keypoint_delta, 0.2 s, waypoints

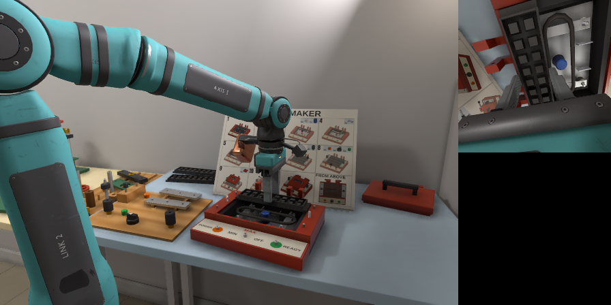R 111 302 737, 2 100 -1, -48 1 -88, 50. Camera 368, -1 24 97, 100 2 0

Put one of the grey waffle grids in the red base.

R500506500488500478512500522
